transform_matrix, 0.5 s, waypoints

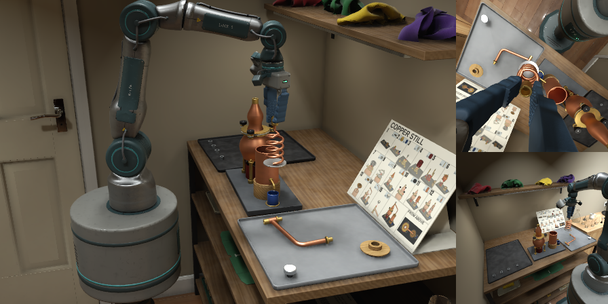R 457 -128 346, 1 0 -100, -28 96 -1, 20. Base. Camera -52 -1566 825, 23 90 -36, 97 -26 -2
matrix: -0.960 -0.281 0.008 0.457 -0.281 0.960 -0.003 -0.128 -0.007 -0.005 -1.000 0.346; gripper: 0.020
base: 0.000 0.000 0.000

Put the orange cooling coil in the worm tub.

matrix: -0.745 -0.668 0.006 0.480 -0.667 0.745 0.010 0.004 -0.011 0.003 -1.000 0.370; gripper: 0.012
